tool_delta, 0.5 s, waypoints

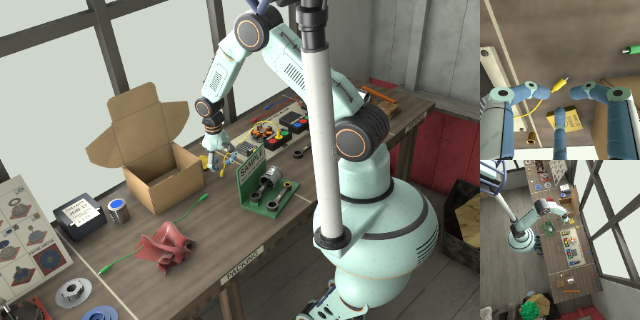R -169 907 1246, 0 100 1, -99 0 -13, 33, tips 0 -25 133, 22 12 133, -21 12 132. Base. Camera 947, -6 58 81, 99 11 0

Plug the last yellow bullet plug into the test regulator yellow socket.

R501499541500500500499t500499501i500500500m500500500
